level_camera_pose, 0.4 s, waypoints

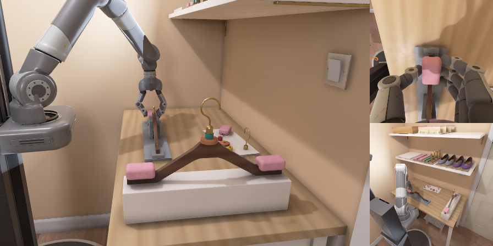R -156 397 1352, 3 100 1, 99 -3 17, 39, tips 0 -32 175, 30 30 178, 0 30 178, -30 30 178. Base. Camera 470, 1 32 95, 100 -2 0
R461599588503600501599497517039t500500500i500500500m500500500r500500500 B500500500

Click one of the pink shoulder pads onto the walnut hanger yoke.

R461602588503600501599497517025t500538482i500477493m500477493r500477493
